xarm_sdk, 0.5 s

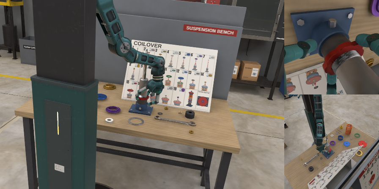R 422 -182 80, 18 46 -87, 31 81 50, 75, tips 0 -35 151, 45 26 152, -43 25 152. Base. Camera -982 -560 692, 89 26 -37, 31 -95 9
arm.set_servo_cartesian([421.5, -181.7, 79.9, 150.2, 0.1, 158.7])
arm.set_gripper_position(430)
arm.move_thumb(0.0, -35.3, 150.7)
arm.move_index(44.9, 25.9, 152.4)
arm.move_middle(-43.2, 25.0, 152.4)
base.move(0.0, 0.0, 0.0)

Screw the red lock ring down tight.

arm.set_servo_cartesian([408.1, -167.5, 79.9, 149.9, -0.2, 110.9])
arm.set_gripper_position(340)
arm.move_thumb(0.0, -34.3, 150.5)
arm.move_index(29.2, 16.7, 150.5)
arm.move_middle(-26.6, 15.7, 149.6)
